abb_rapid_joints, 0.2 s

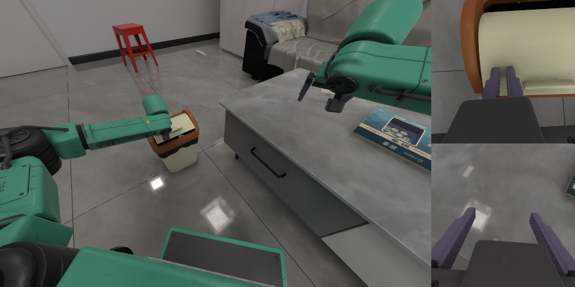R joints 140 47 -123 113 87 -77 80, 552 -218 587, 55 -20 -81, -34 -94 0, 80. L joints 90 59 -107 99 57 -74 96, 562 357 351, 33 35 -87, 73 -69 0, 9. Torso joints 194. Camera 129 14 824, 65 12 -75, 17 -98 0
T_ROB_R: MoveAbsJ [140.1,47.3,-122.7,113.0,86.6,-77.1,80.3], vmax, fine, tool0;
T_ROB_R: g_MoveTo 80.0;
T_ROB_L: MoveAbsJ [89.9,59.3,-107.0,99.3,56.7,-73.8,96.1], vmax, fine, tool0;
T_ROB_L: g_MoveTo 9.2;
Set_torso [194.5];

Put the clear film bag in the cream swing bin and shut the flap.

T_ROB_L: MoveAbsJ [88.9,59.0,-107.3,98.6,56.0,-72.7,96.5], vmax, fine, tool0;
T_ROB_L: g_MoveTo 9.6;
